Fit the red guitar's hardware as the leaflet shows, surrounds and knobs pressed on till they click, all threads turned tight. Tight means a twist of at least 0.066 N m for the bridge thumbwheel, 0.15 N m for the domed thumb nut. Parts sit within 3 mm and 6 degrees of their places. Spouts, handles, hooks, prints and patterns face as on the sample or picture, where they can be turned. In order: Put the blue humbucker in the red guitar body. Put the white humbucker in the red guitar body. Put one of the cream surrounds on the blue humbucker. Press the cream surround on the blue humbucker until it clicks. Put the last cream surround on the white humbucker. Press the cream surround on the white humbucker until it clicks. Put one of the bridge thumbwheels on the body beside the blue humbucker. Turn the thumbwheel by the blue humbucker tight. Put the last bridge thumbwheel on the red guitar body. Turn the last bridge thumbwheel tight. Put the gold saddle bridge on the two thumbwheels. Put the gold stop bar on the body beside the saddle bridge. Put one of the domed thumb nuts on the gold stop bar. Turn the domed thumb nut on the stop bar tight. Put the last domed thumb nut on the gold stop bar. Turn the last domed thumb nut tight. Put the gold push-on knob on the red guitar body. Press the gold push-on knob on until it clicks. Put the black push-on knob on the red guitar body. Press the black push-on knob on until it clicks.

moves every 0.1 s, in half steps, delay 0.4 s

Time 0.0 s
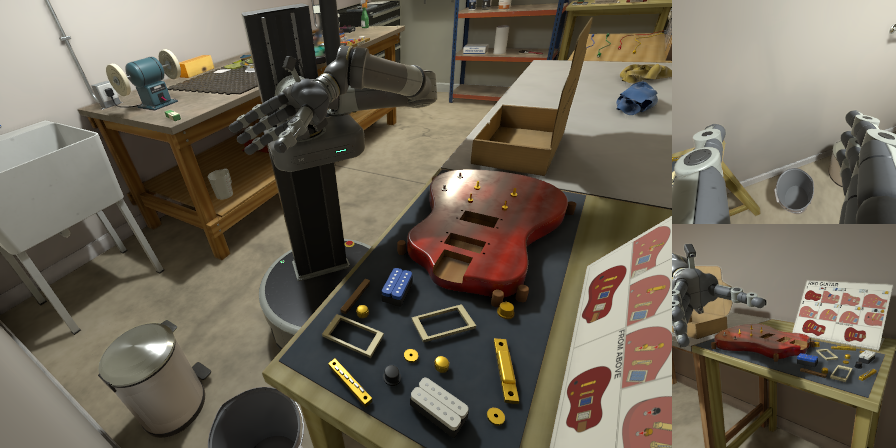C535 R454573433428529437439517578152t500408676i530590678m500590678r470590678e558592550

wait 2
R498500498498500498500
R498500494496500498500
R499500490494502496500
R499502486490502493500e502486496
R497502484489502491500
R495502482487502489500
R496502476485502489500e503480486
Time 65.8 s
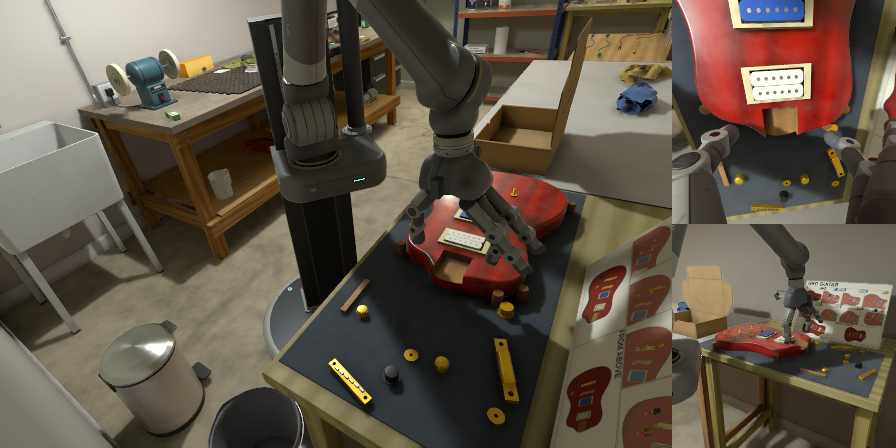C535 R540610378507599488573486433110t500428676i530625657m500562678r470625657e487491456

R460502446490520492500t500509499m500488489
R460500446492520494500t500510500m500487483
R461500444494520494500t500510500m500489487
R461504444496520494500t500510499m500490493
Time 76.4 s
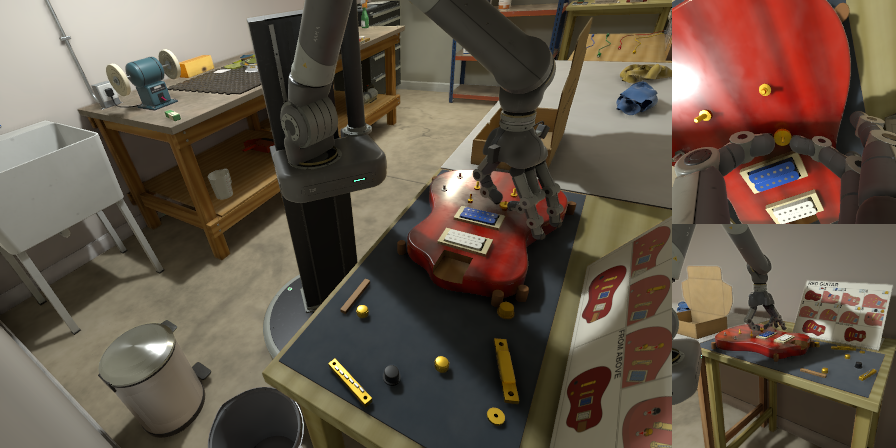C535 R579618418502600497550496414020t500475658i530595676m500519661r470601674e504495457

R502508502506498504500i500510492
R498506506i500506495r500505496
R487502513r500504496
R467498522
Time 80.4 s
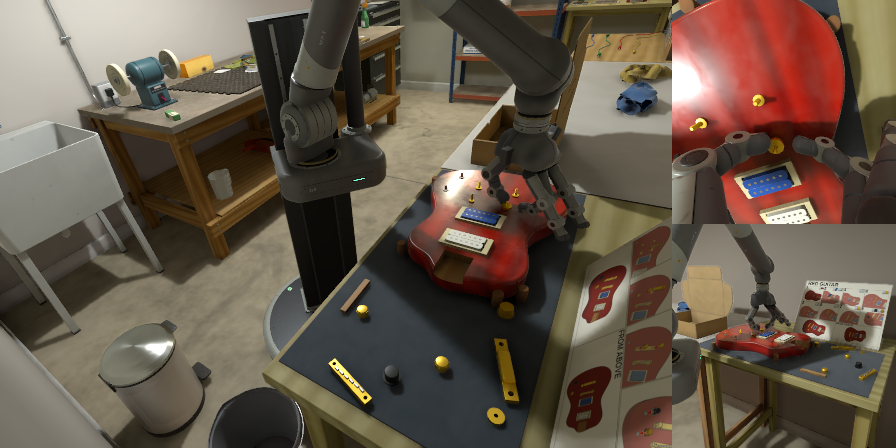C535 R586619417499600500551501414024t500474658i530625657m500521660r470625657e510498453

R447502518m500496500
R474504497m500492499
R513504469m500490498
R533504470m500496499
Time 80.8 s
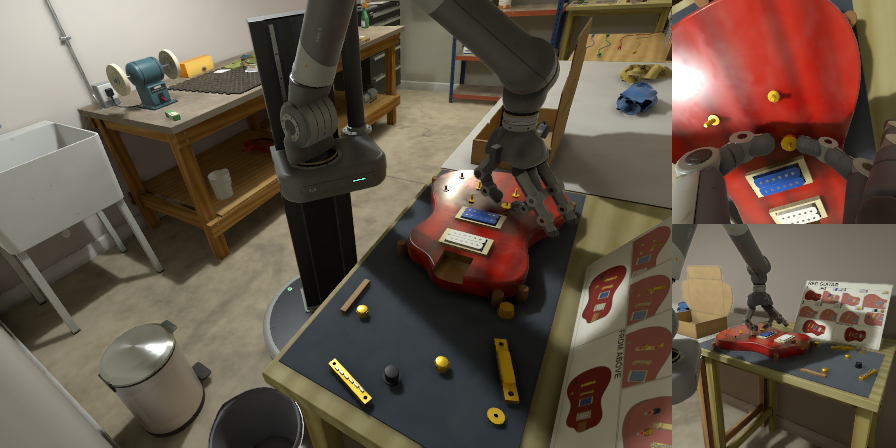C535 R577619420500600499551499414029t500476657i530625657m500529661r470625657e503494458

R540500494m500500499
R552498496m500502500
R557500485
R524502501
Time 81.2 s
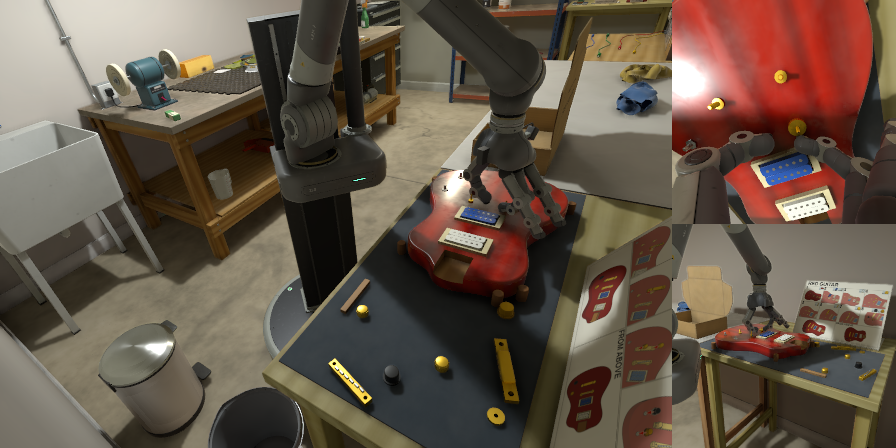C535 R577620416500600500551500414021t500476658i530625657m500520660r470625657e504495456

R479504527t500505498
R457498528t500504499
R458498506t500501500
R452502506
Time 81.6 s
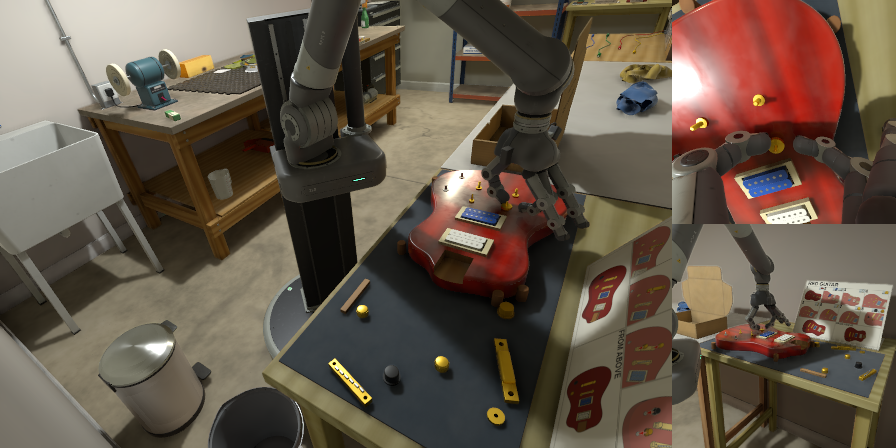C535 R586619417499600500551501414024t500474658i530625657m500522660r470625657e510498453

R443502517m500496499
R470504497m500492498
R512504467m500488496
R535504470m500495499
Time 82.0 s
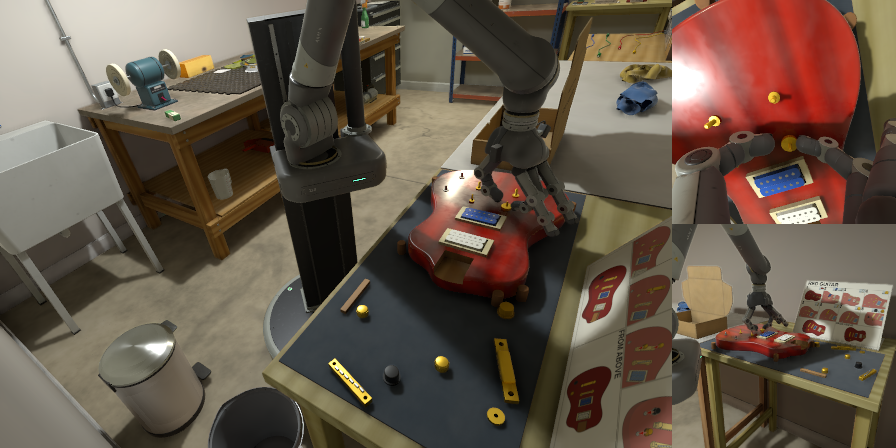C535 R578619419500600499551499414027t500476658i530625657m500527661r470625657e503494458

R540502494m500499500
R550498496m500501501
R557500485
R526502503
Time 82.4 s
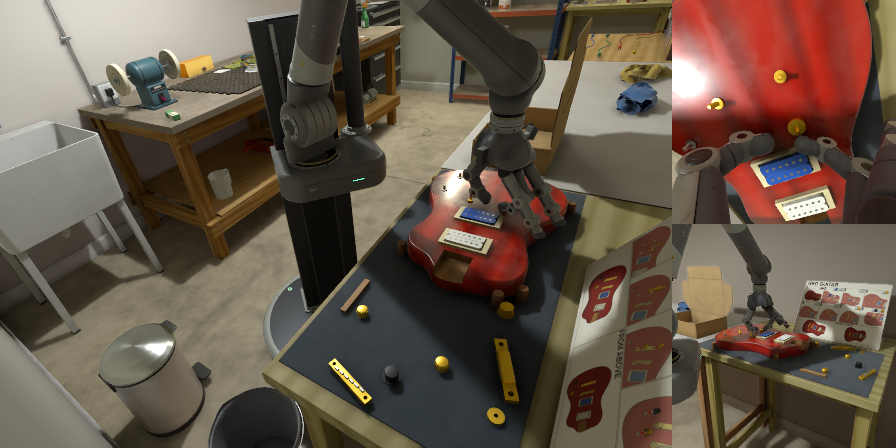C535 R575619417500600500551500414021t500476658i530625657m500521659r470625657e504495456

R485502531t500506497m500501500
R459500528t500505498
R458498506t500502500
R452502504t500500501
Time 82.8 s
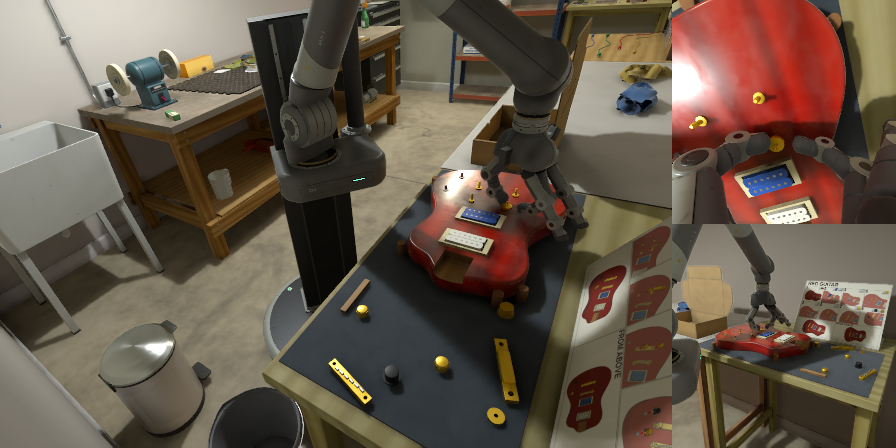C535 R586619416499600500551501414026t500471659i530625657m500521660r470625657e510498453

R441502515m500496499
R468504496t500499500m500492499
R512504467m500488497
R535504470m500495499
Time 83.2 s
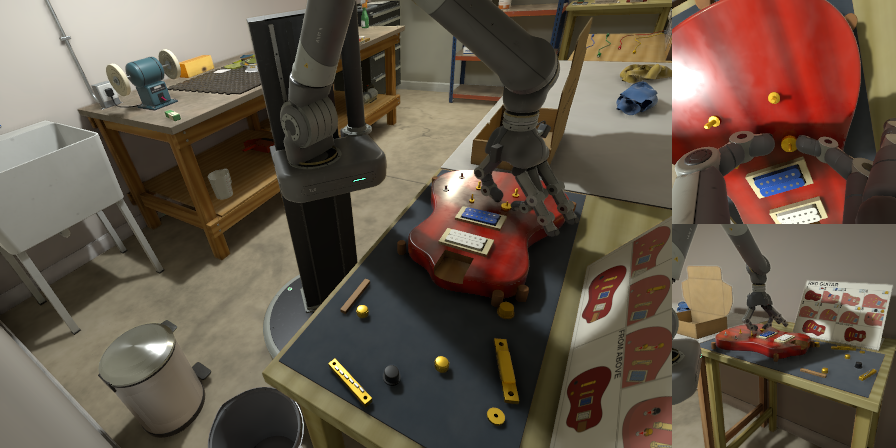C535 R577619420501600499551499414028t500476658i530625657m500529661r470625657e503494458

R536502496m500499500
R520498511m500502500
R504500506498498500500
R498498502496490498500
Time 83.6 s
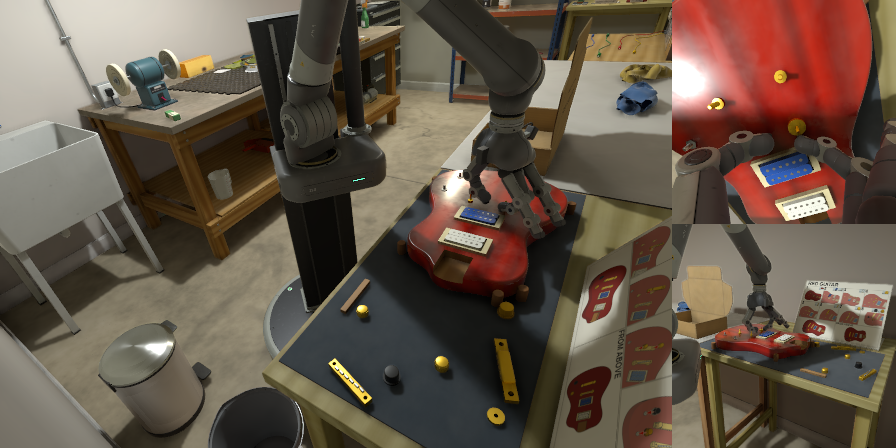C535 R576619417500600500551500414021t500476658i530625657m500521660r470625657e504495456

R500496502494480496500
R500498502494476496500
R500498500494476498500
R498498500492476498500
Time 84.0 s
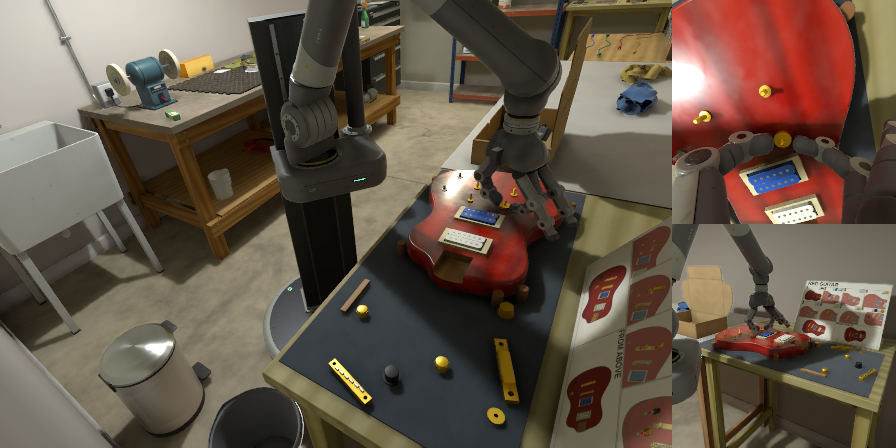C535 R579619418500600499552499415022t500476658i530625657m500522660r470625657e505495456

R498498502492478498500
R500498502496488498500
hold
hold
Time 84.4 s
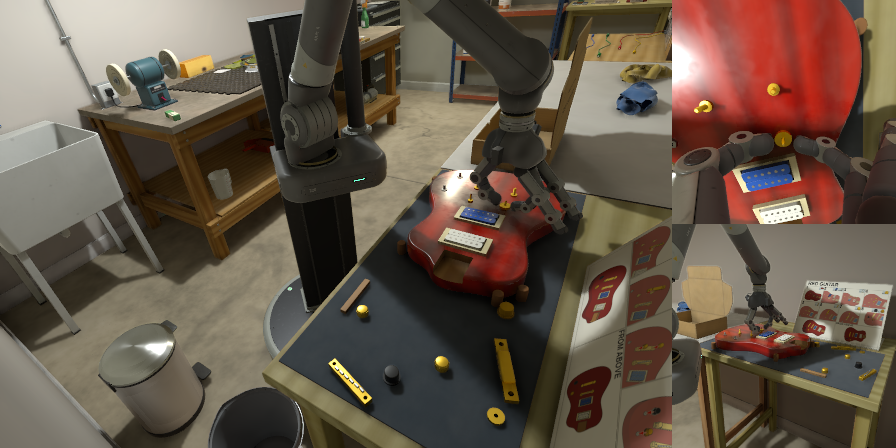C535 R579619418503600494569493428023t500476658i530625657m500522660r470625657e503494458

hold
hold
hold
hold
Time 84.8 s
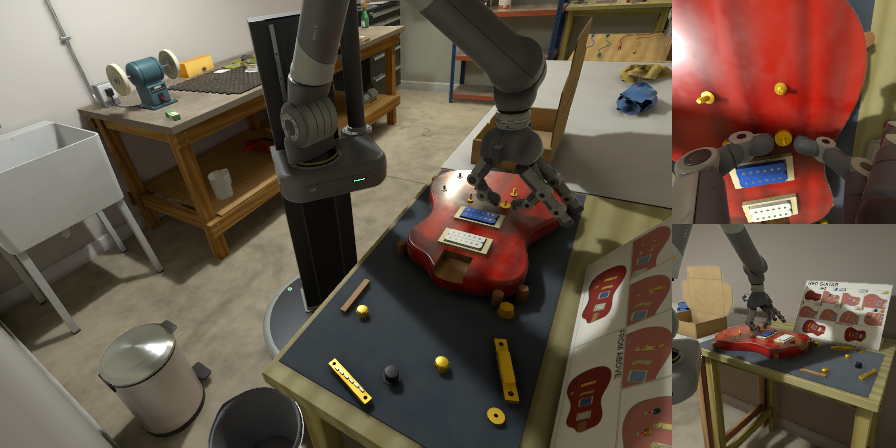C535 R579619418505600492572491431023t500476658i530625657m500522660r470625657e503494459

R500500498500494500500t500505500m500495500
R500500498500488500500
Rt500505500m500495500
Rt500499500m500495500
R500500500500498500500m500495500
R500500500502502500500t500502498i500499501m500496498r500499501
R498500500502522498500t500508496i500495504m500489493r500493506
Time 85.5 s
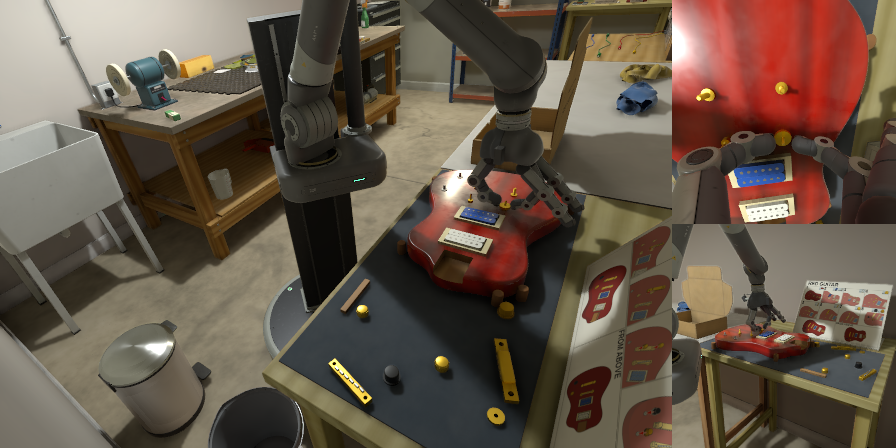C535 R579619418505600492576491435015t500479658i530625657m500517660r470625657e502494458

R498500500502542496500t500512493i500493506m500482488
R500500500502550496500t500513493i500492506m500480487r500492506
R498500500502552496500t500514493i500492506m500478487r500492506
R500500500502550496500i500492506r500492506
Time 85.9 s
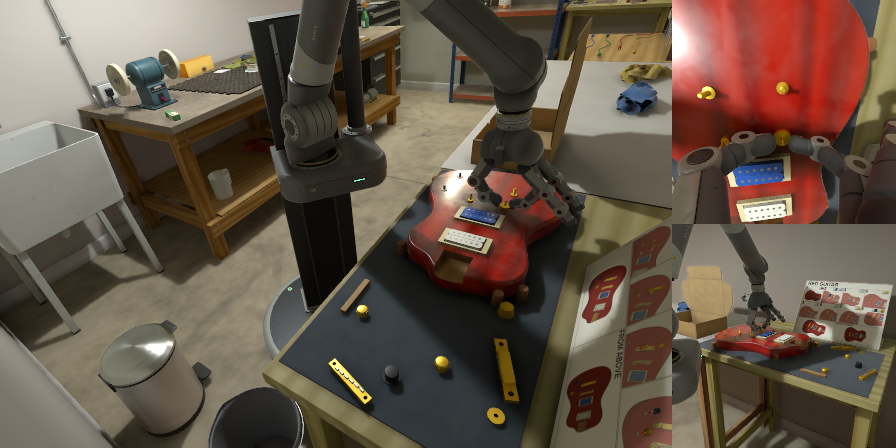C535 R579619418505600493574492433014t500478658i530624658m500516660r470624657e502494458

R498500498502546496500i500492505r500492505
R500500500502530498500t500514492i500492505m500478486r500492505
Ri500492505r500492505
Ri500492505r500492505
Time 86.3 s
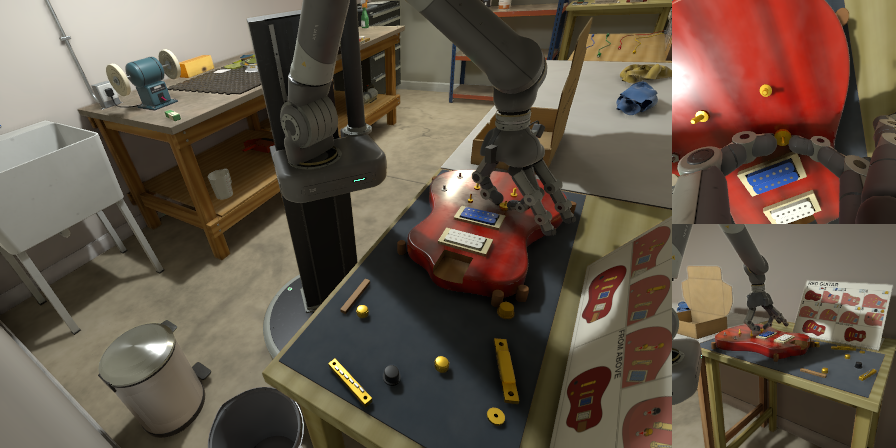C535 R579619418505600493539491408013t500479658i530613666m500516661r470613666e503494460

Ri500492504r500492504
Rt500511494i500496502m500483490r500496502
Rt500504498i500502499m500494497r500502499
R500498498t500499500i500505497m500501500r500505497
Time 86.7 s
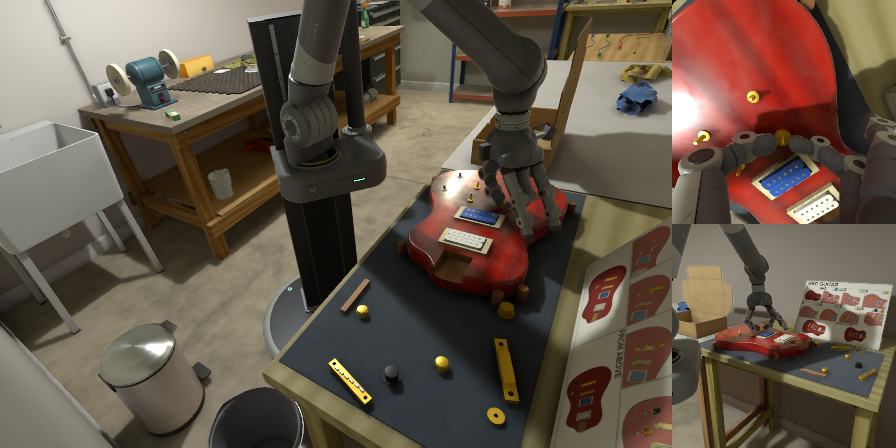C535 R579619418505600493527492404013t500479658i530603672m500516661r470603673e503493460

Rt500498500m500502500
Rt500496500m500504500
Rt500495500m500505500
Rt500495500i500510494m500507500r500510494
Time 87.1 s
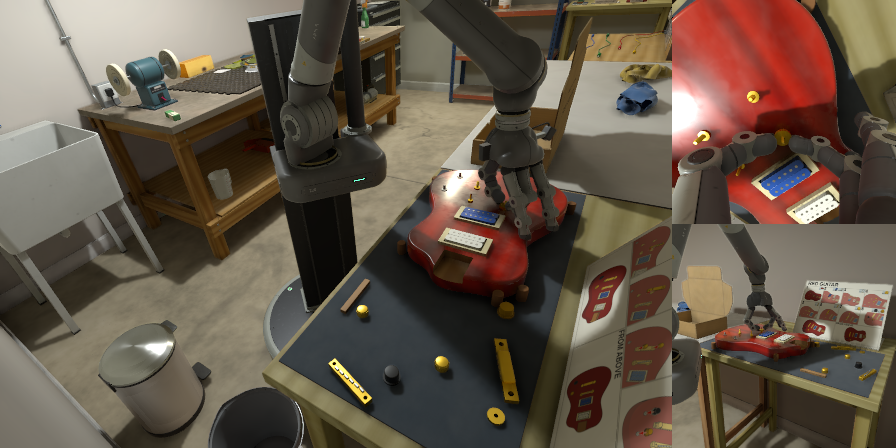C535 R579618418505600493527492404014t500478658i530602673m500516661r470602673e503493460

Rt500497500i500513491r500513491
Ri500514490r500514490
R498496500t500499500i500511492m500502500r500511492
R494478490498502500500t500498500m500502499r500509494
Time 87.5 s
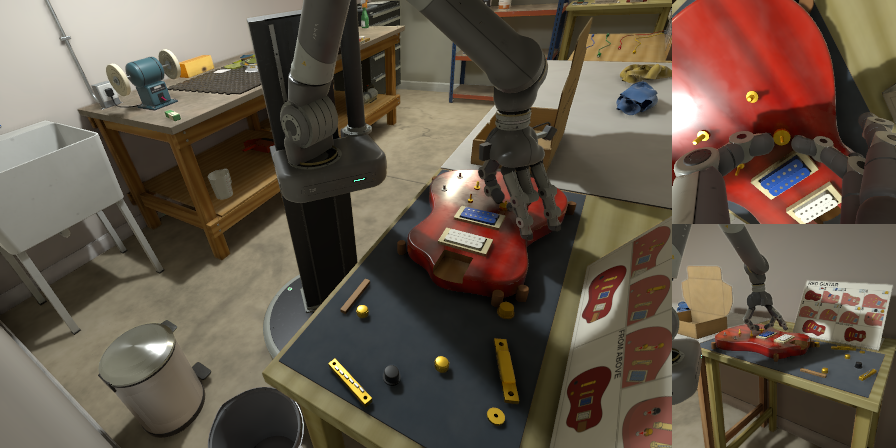C535 R579618418505600493527492404025t500474658i530609669m500523661r470609669e503493460

R489460475498506498500i500505496
R482464457498518494500r500502498
R477480443496528492500i500502498r500501499
R473494437494532490500r500503497
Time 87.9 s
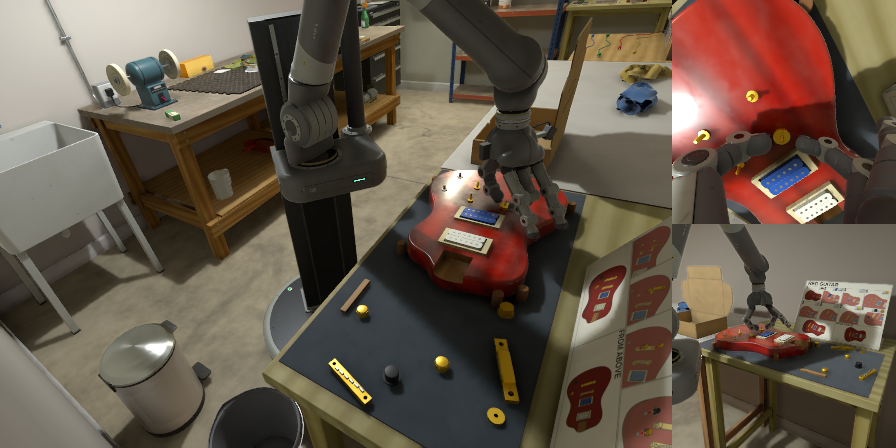C535 R578615416505600492526491404030t500472658i530622659m500526660r470624658e502493461

R473496435494532490500
R473496435496532490500
R473500435496534490500
R471502433496534490500
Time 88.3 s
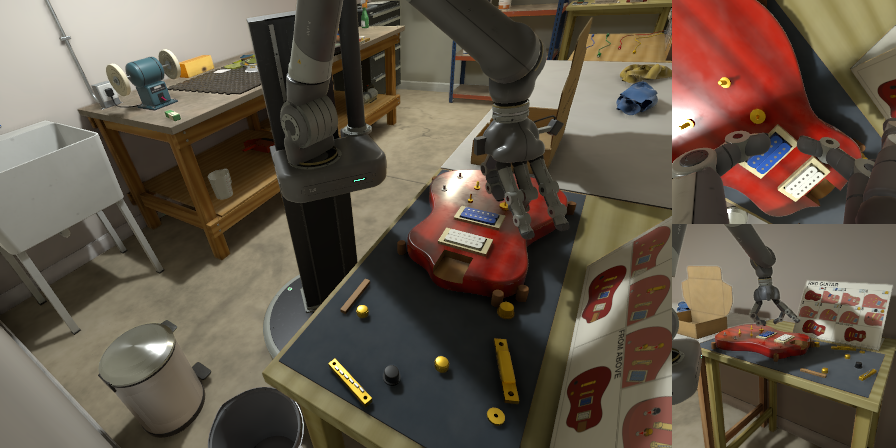C535 R574611405509599489507488401031t500471658i530624657m500526660r470622659e498492462

R471500433498532490500
R471500433498532490500
R473500435498534490500
R473500435498534490500
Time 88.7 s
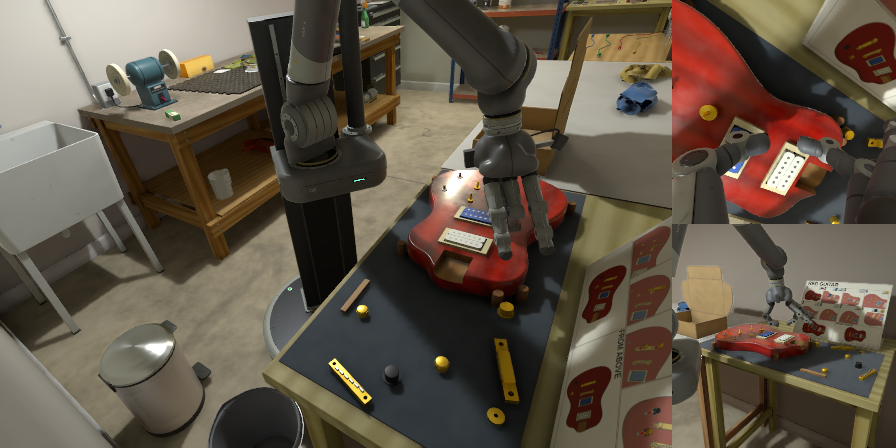C535 R568611390513598483481486403031t500471658i530624657m500526660r470622659e497492459

R473500433499532488500
R471500433498532490500
R471500433500534490500
R473500433500534490500
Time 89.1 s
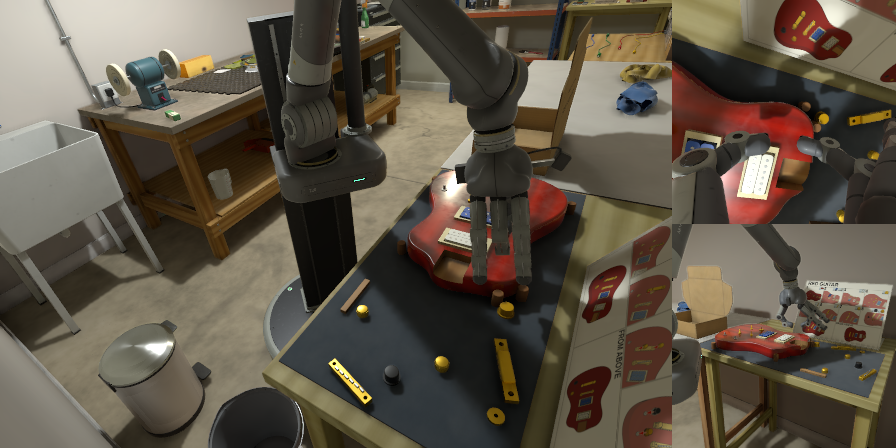C535 R561611373516596479452489413031t500471658i530624657m500526660r470622659e497493455

R471500433500532490500
R471500433500532490500
R473500433500534492500
R473500431500534492500
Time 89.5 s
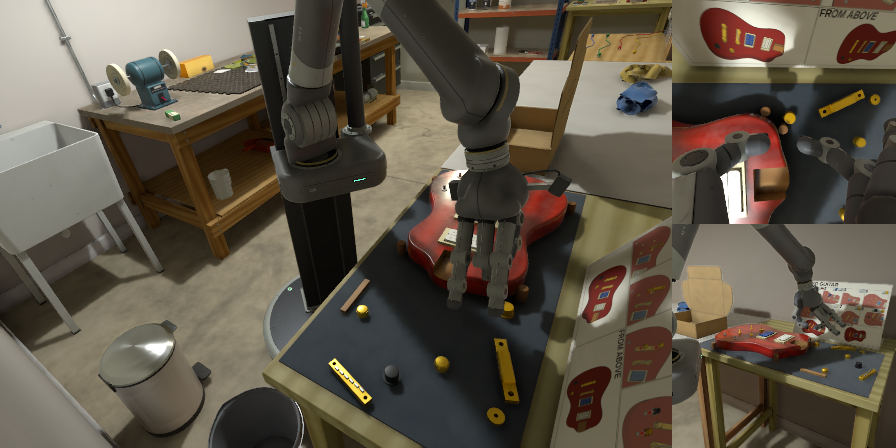C535 R555611358518595475431494428031t500471658i530624657m500526660r470622659e498496449

R473500431502532492500
R471500431502532492500
R471500431500534492500
R471502433500534492500
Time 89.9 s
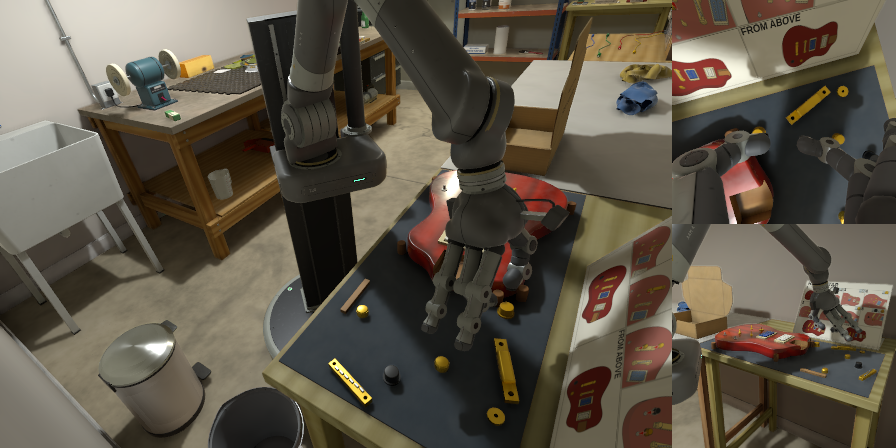C535 R549611344517595472416499446031t500471658i530624657m500526660r470622659e499499442

R473506433502534492500
R473514433502534492500
R477522437502532494500
R486536461500526494500
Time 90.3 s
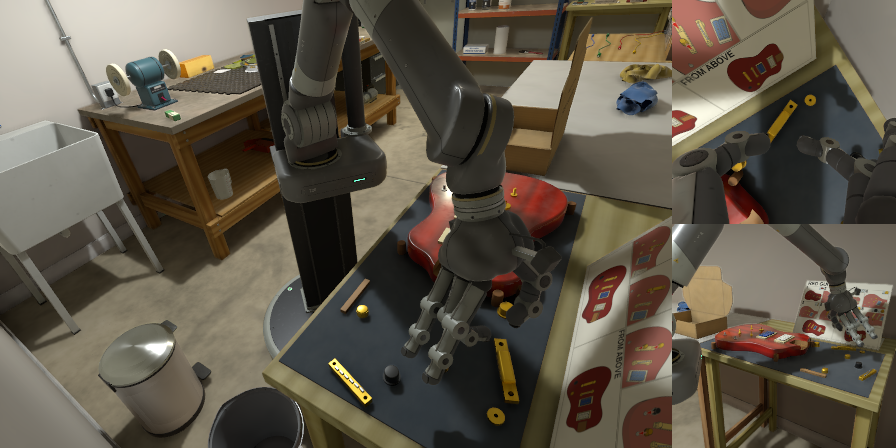C535 R542611327515594470404507473031t500471658i530624657m500526660r470622659e501504434

R493544484500518496500
R498530498500510498500
hold
hold
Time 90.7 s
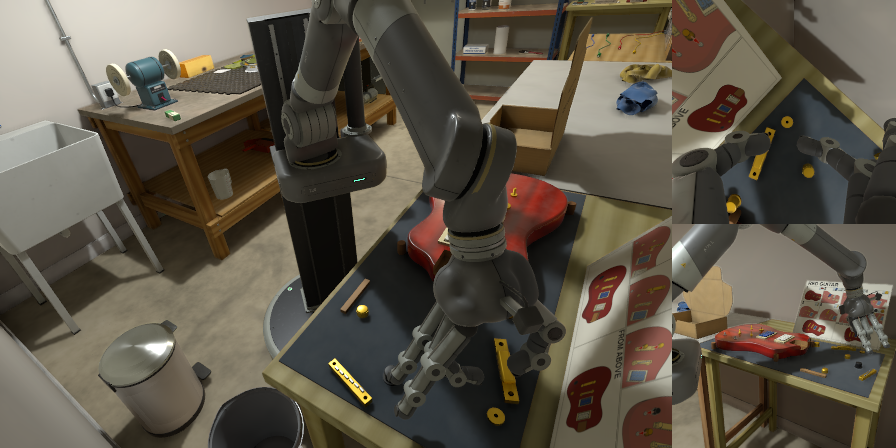C535 R538618316513594469401512495031t500471658i530624657m500526660r470622659e505512425

hold
hold
hold
hold
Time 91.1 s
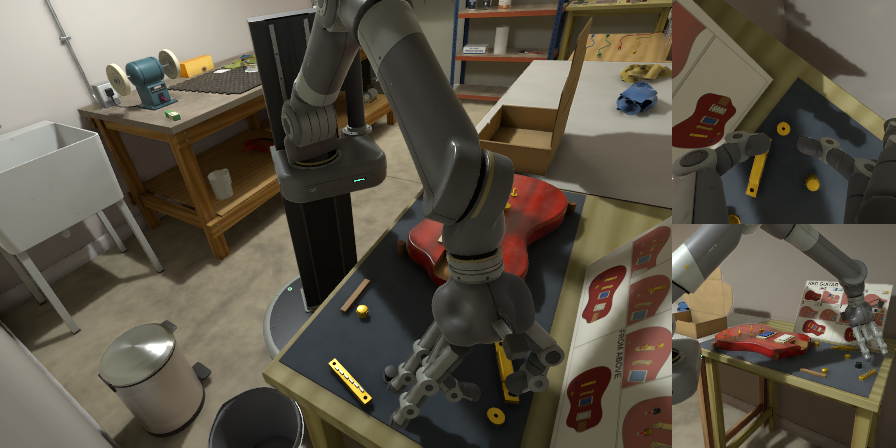C535 R538620316513594469401512497031t500471658i530624657m500526660r470622659e506514424

R502516496514500507500
R504532492529500513500
R507540486535500514500
R505536488533500514500
R502528492526500509500
R502520496516500505500
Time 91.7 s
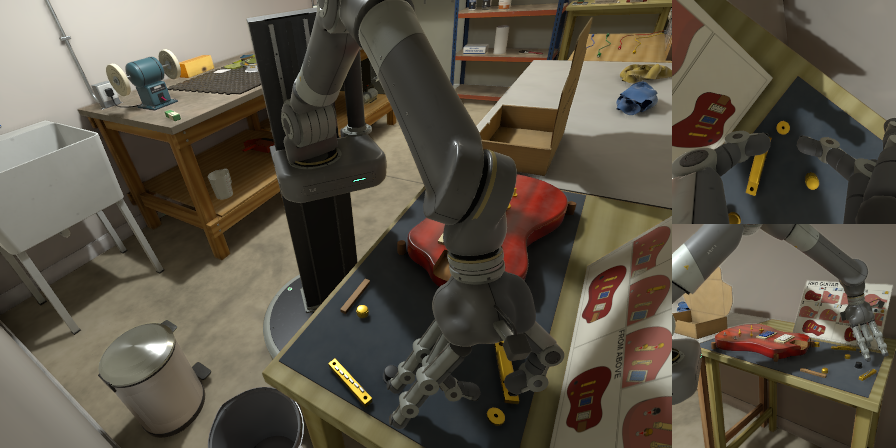C535 R538624315508597479400508499031t500471658i530624657m500526660r470622659e509520419

R500510498508500502500
hold
hold
R500498502
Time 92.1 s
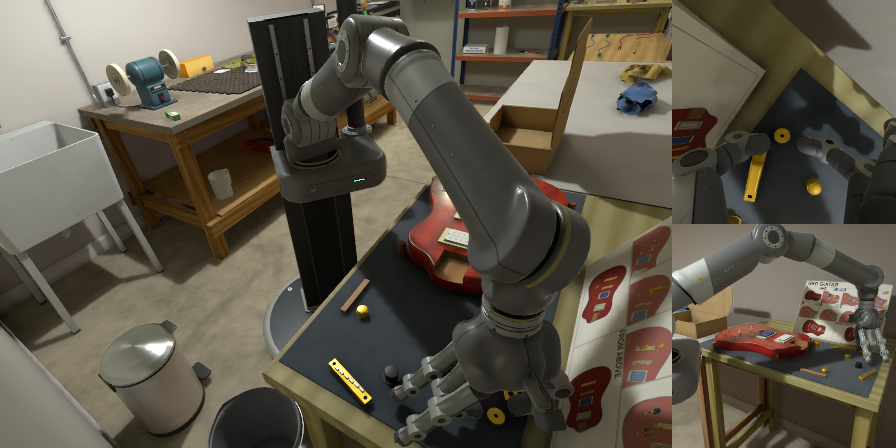C535 R539630314501600498400501500031t500471658i530624657m500526660r470622659e512537407

hold
hold
hold
hold
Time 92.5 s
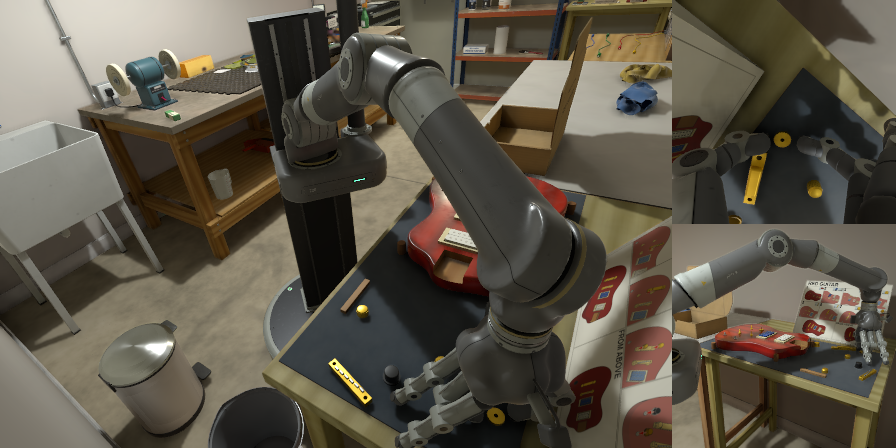C535 R539631314500600500400500499031t500471658i530624657m500526660r470622659e512539406

R500500500
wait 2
Rt500505500m500495500r500502498
hold
Rt500505500m500495500
Rt500503500m500495500r500503497
Rt500503500m500495500
Rt500503500m500495500
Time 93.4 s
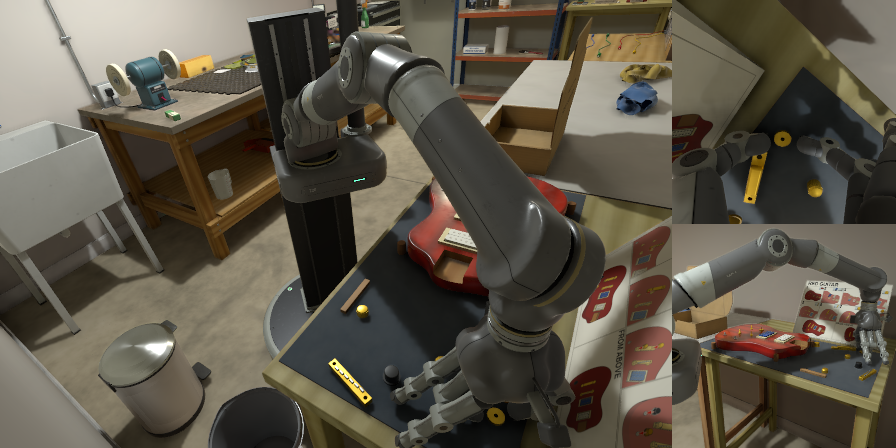C535 R539631314500600500400500499025t500474658i530624657m500523660r470621660e512539406

Rt500504499m500495500
Rt500504499m500495500
Rt500500499m500499500
Rt500501499i500498502m500497498r500503497
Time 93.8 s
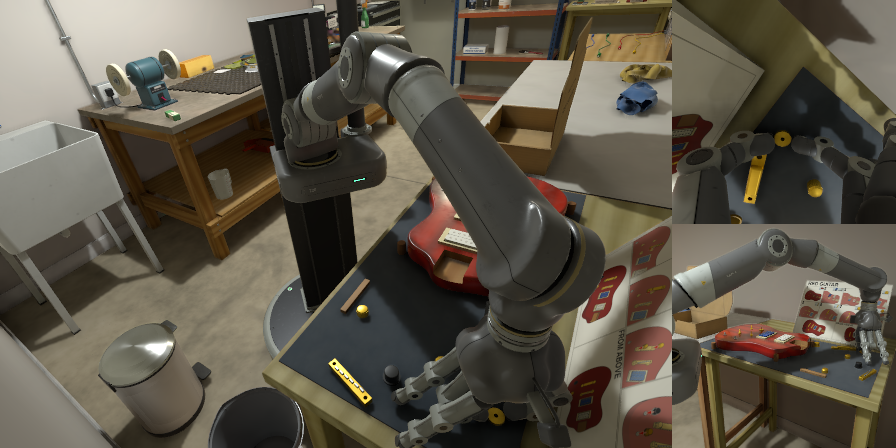C535 R539631314500600500400500499017t500477658i530624657m500518660r470621661e512539406

Rt500503498i500493506m500494496r500498501
Ri500493506r500494505
Rt500505498i500492506m500494497r500493505
Ri500492506r500494504
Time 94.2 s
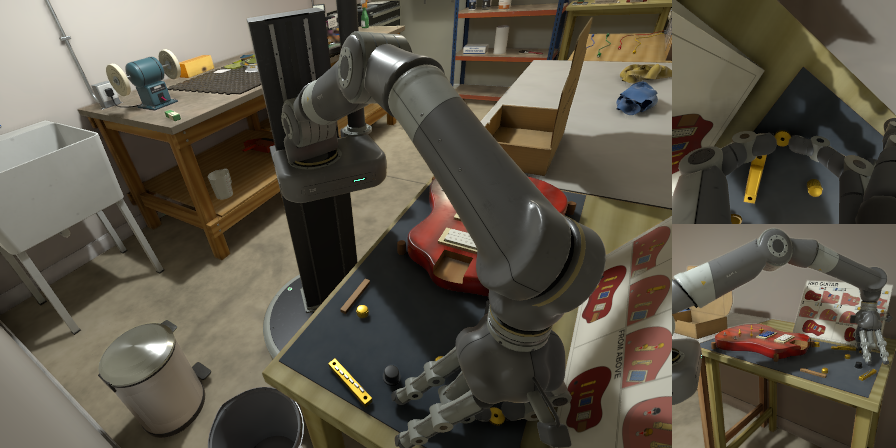C535 R539631314500600500400500499014t500478658i530624657m500516660r470620661e512539406

Ri500492506r500493505
Ri500492505r500492505
Ri500492505
R502484500i500492505r500492505
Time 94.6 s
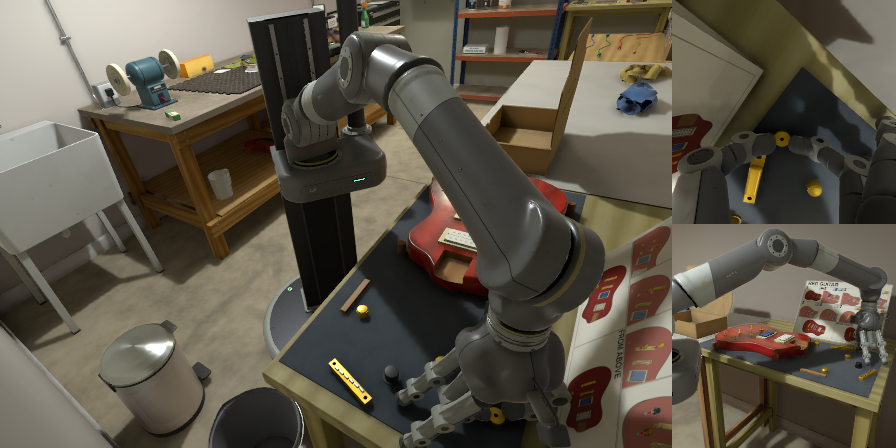C535 R539631314500600500400500499013t500478658i530615665m500515660r470615665e512539406

R504456500498500498500i500492505r500492505
R502428508492500494500i500492505r500492505
R501412522486502489500i500494503r500492505
R506418542483504487500
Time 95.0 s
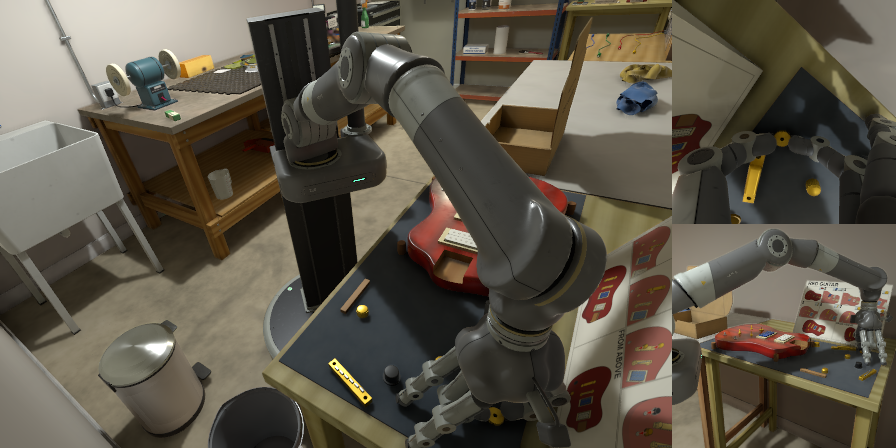C535 R539629314499600500400499499013t500479659i530607670m500515660r470610668e512538407

R513440567485504487500
R516464585486504489500i500497501r500499500
R518480595488504491500
R519492599490502494500
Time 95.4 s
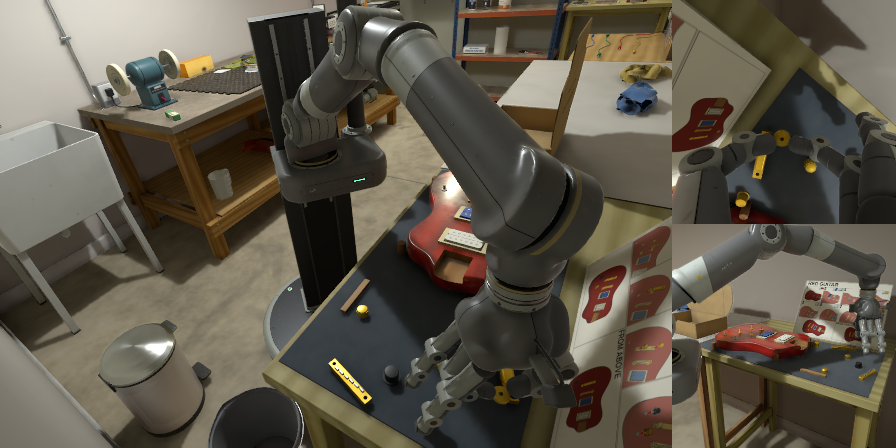C535 R540614317505600492400505500013t500479659i530599675m500515660r470601674e509521418

R519500599492502494500i500499500r500497501
R519502599494504496500
R519500599496504498500r500496501
R519500599500502498500
